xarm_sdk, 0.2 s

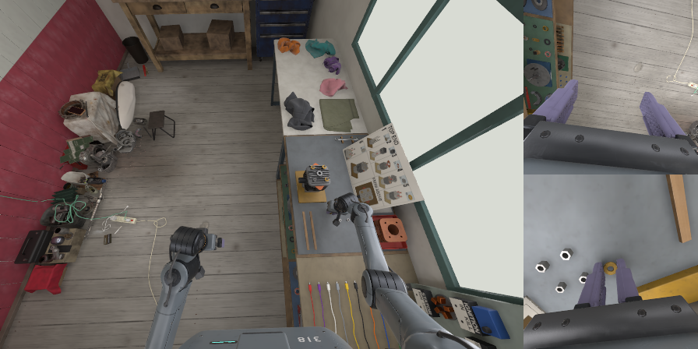R 410 -392 36, 0 0 -100, 26 97 0, 20. L 251 200 288, 0 0 -100, 0 100 0, 94. Base. Head -2 66. Camera 219 -2 1008, 40 -1 -92, -3 -100 0
right.set_servo_cartesian([410.3, -391.6, 35.6, 180.0, 0.0, 165.0])
right.set_gripper_position(183)
left.set_servo_cartesian([250.5, 200.4, 288.3, -180.0, 0.0, 180.0])
left.set_gripper_position(850)
base.move(0.0, 0.0, 0.0)
head.move(-1.5, 66.3)

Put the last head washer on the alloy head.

right.set_servo_cartesian([414.9, -386.9, 80.5, 180.0, 0.0, 163.2])
right.set_gripper_position(156)
left.set_servo_cartesian([250.6, 200.3, 288.4, -180.0, 0.0, 180.0])
base.move(0.1, 0.0, 0.0)
